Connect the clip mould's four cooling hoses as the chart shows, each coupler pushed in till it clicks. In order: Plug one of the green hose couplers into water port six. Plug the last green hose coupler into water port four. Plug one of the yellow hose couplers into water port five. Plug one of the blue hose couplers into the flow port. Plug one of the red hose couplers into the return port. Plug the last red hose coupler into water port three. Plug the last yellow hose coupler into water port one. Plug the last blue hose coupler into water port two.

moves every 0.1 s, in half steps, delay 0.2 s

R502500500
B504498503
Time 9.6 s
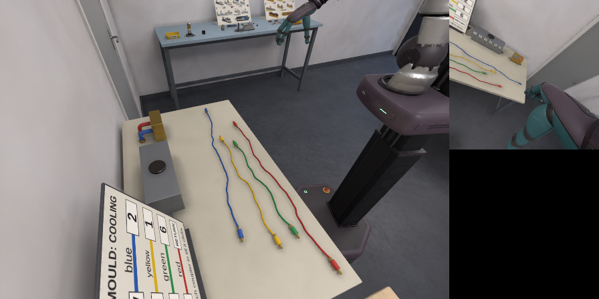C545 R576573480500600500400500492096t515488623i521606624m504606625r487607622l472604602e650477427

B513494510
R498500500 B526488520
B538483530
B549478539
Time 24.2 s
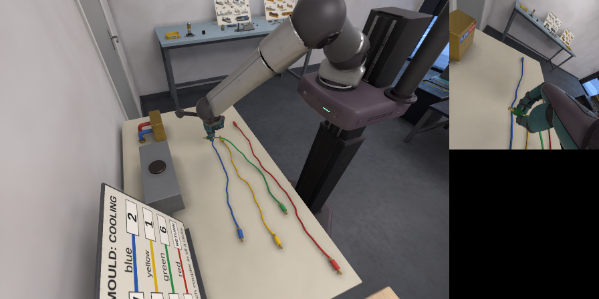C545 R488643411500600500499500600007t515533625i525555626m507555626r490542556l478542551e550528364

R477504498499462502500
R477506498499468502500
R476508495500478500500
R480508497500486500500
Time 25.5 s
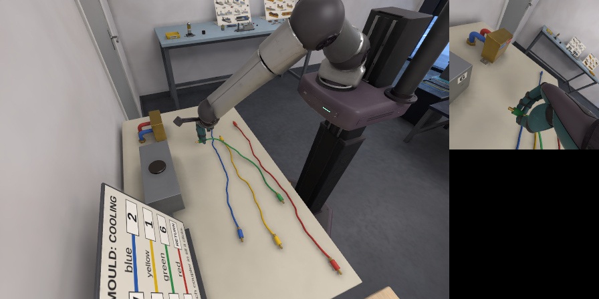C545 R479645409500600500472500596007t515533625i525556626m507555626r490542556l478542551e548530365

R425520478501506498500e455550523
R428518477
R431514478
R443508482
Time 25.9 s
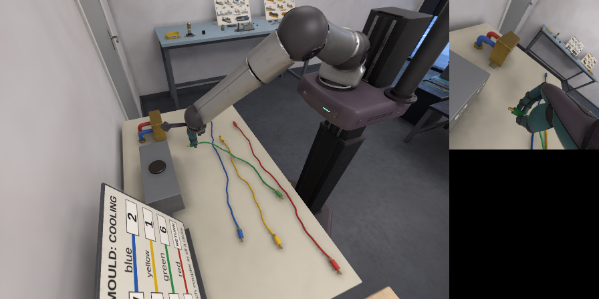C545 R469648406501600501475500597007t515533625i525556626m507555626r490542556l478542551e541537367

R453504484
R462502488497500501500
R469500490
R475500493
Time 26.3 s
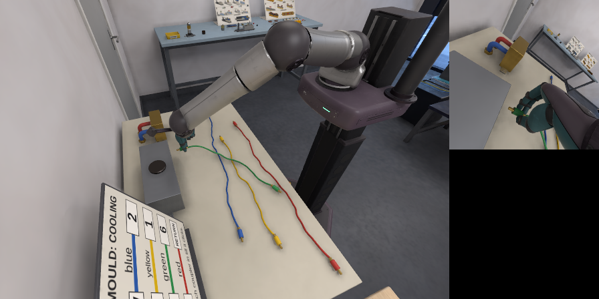C545 R460649402502600501476500597007t515533625i525555626m507555626r490542556l478542551e537543370

R481498495
R485498494
R487498495
hold
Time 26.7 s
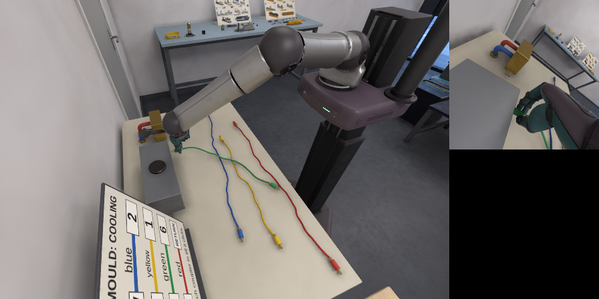C545 R456650401501600500476500597007t515533625i525555626m507555626r490542556l478542551e536545371

hold
hold
hold
R491498495499498502500
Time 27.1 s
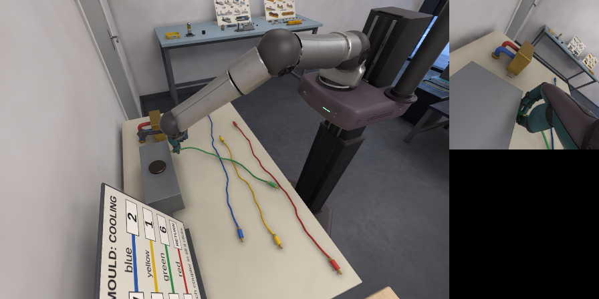C545 R455650400502600500476500597007t514533625i525556626m507555626r490542556l478542551e535546372

R485496490
R479496488500498504500
R476494484
R476496484498498506500
R475494482
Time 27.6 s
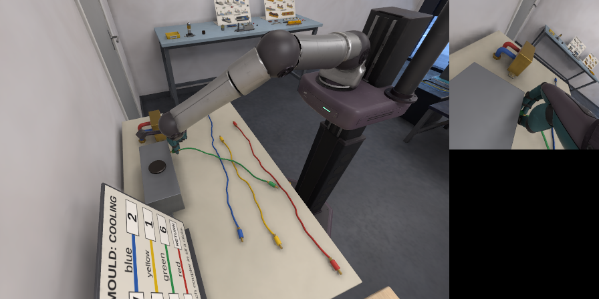C545 R453650400501600501476500597007t514533625i525556626m507555626r490542556l478542551e535547372

hold
hold
R488496491499498502500
R497498497
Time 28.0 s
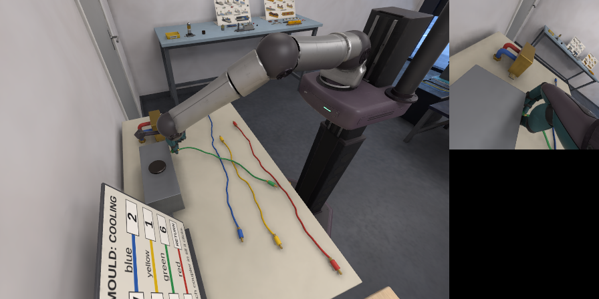C545 R452650400501600501477500597007t511534625i525556626m507556627r490542556l478542551e534549373

R504498501498498499500
R507500505
R507500505
R505500504500500500500
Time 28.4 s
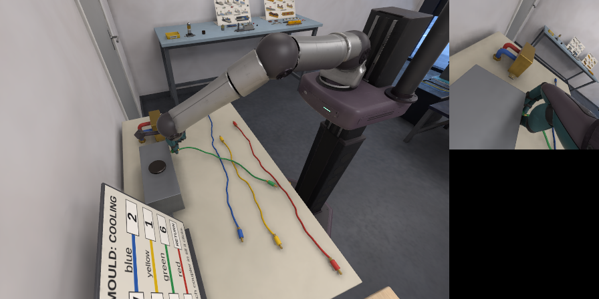C545 R453650400501600501476500597007t512534625i525556626m507556627r490542556l478542551e534547372

hold
hold
hold
R504496501
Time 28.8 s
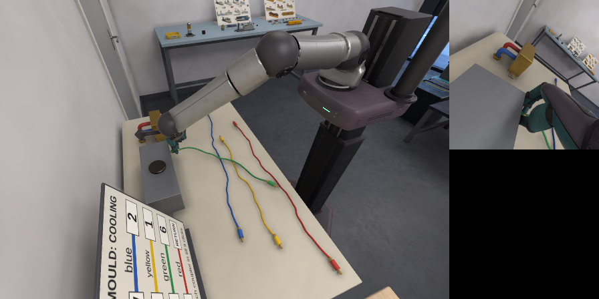C545 R453650400501600501476500597007t513534625i525556626m508556626r490542556l478542551e534547372

R505494498499498502500
hold
hold
R499496497
R493496495
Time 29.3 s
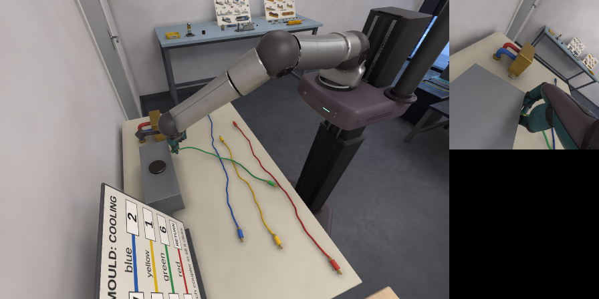C545 R453649400501600500476500597007t514534625i525556626m508556626r490542556l478542551e535546372

R486496491499498502500
R482496487499498504500
R478496485
R474494484
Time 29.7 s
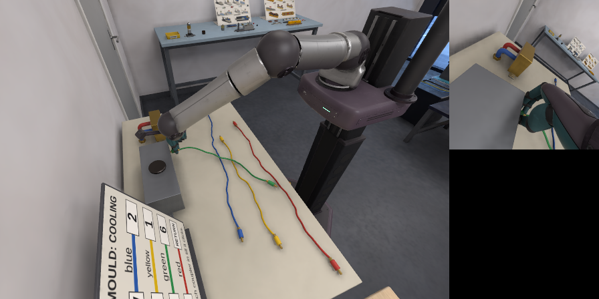C545 R453649400501600501476500597007t513534625i525556626m507556626r490542556l478542551e535547372

R474494484
R479494483
R493496495
R504498501497498501500
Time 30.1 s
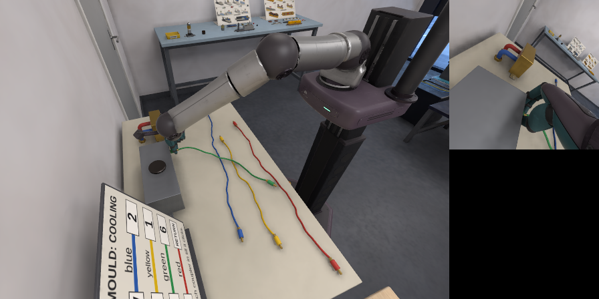C545 R452649399501600501476499597007t512534625i525556626m507557627r490542556l478542551e534549373

R509498505498500499500
R514498509
hold
hold
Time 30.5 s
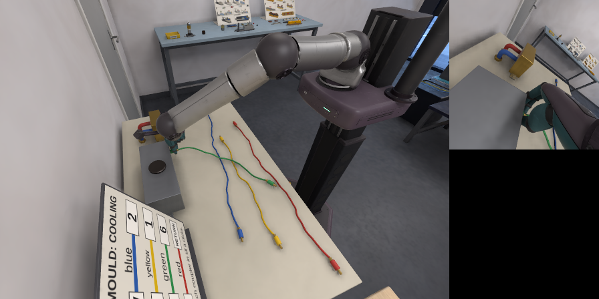C545 R452649399501600500476500597007t513534625i525556626m507556627r490542556l478542551e534547372

hold
hold
R503498503i496487495r499501500
R500500500500500500500t502519493i497492496m498493495r500500501l500499501
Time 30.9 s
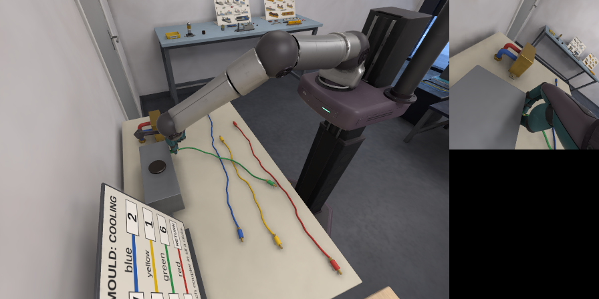C545 R452649399501600500476500597007t515534625i525556626m508556627r490542556l478542551e535546372

R498500499t501504498i499502499m499503498r500499506l501498505
R502498501t501494499i500509499m500510499l500499505
R511488504t501492499i500509499m500510499r500499504l501498507
R525476507500498500500t500492500i499508500m499508500r500498504
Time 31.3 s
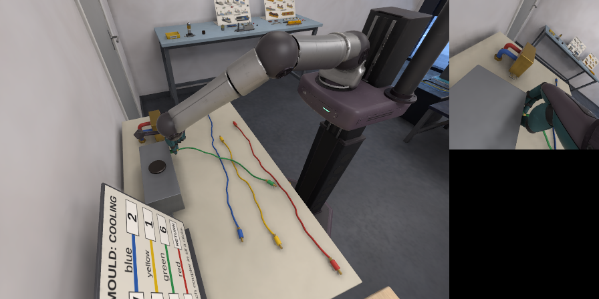C545 R452649399501600500476500597012t515533625i524560625m507560625r490541561l478540555e535547372

R545466505500494500500t500496500i499503500m499503500
R564460501500488500500t500499500r500500502l500500501
R579460494500478500500t500501500r500501501
R588464489500466500500r500501501
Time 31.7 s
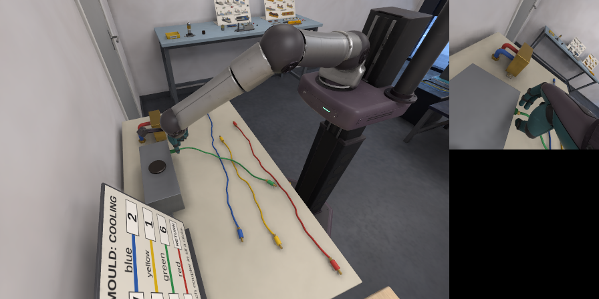C545 R458645400501600500474500596026t515526624i523567625m506567625r490539565l479539559e538541370

R590470483500456500500r500500501
R589476480500450500500
R585480479500448500500
R581484478500448500500
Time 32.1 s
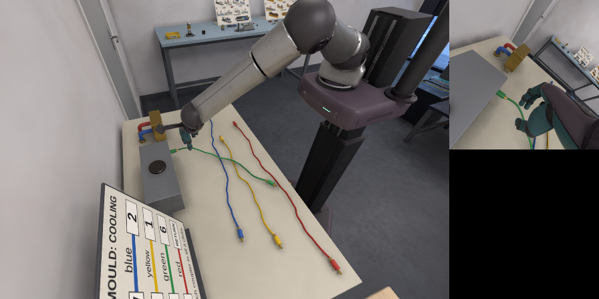C545 R471640397501600500455500589025t515527624i523567625m506567625r490540566l479539560e549528364

R578488476500448500500
R575490477500446500500
R573492477500446500500
R572492478500446500500
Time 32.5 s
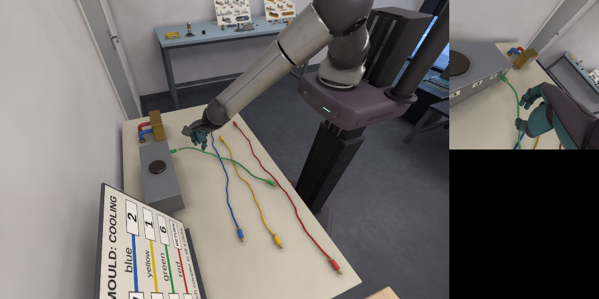C545 R483638393500600501432500573025t515527624i523567625m506567625r490540566l479539560e560520361

R571494476498446499500
R569494477498446499500
R567496476498446499500
R567498476500448500500
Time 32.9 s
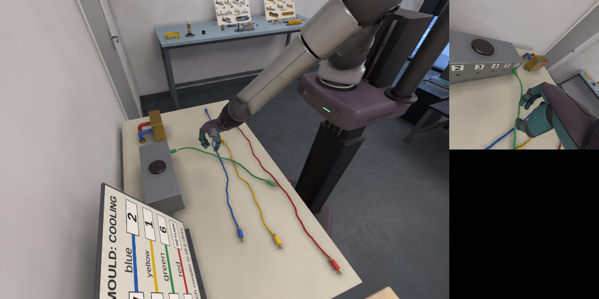C545 R493637389500600501414500550025t515527624i523567625m506567625r490540566l479539560e569516358

R567498476500448500500
R566498478500446500500e553508473
R564500477498446499500e548512475
R564500477498446499500e546514475
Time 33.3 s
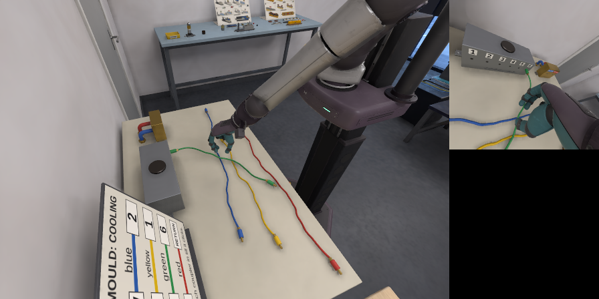C545 R503637385500600501403500524025t515527624i523567625m506567625r490540566l479539560e577516355

R564502477498446499500e541516477
R564502477500446500500e536516479
R562504477500446500500e531518480
R562504477500446500500
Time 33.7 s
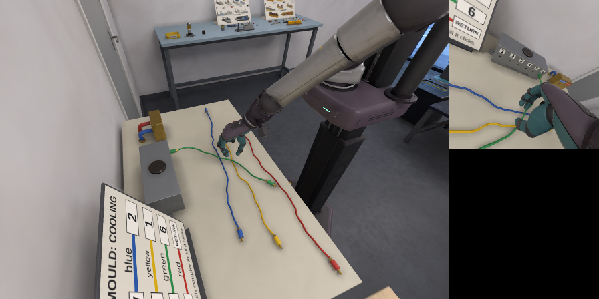C545 R513638381500600501400500495025t515527624i523567625m506567625r490540566l479539560e584518351

R561506476498448499500
R561506476498448499500
R560508478498448499500
R561508476498446499500e515528482
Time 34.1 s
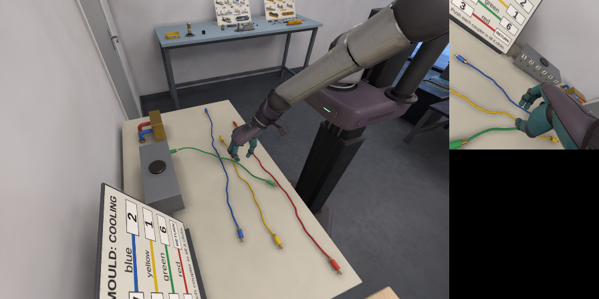C545 R522638377500600501405500468025t515527624i523567625m506567625r490540566l479539560e588521348

R560510478498446499500
R560514478498446499500
R557516479498448499500
R555520480498450499500
